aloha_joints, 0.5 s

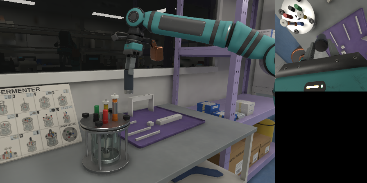R joints -27 12 66 7 94 136, 693 355 1144, 5 16 -99, 95 -30 0, 41. Base. Camera 18 842 1212, 77 -61 -19, -62 -78 2
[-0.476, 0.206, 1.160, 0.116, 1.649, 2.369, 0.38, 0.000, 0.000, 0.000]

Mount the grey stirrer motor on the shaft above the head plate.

[-0.673, 0.291, 0.950, 0.098, 1.751, 2.571, 0.01, 0.000, 0.000, 0.000]
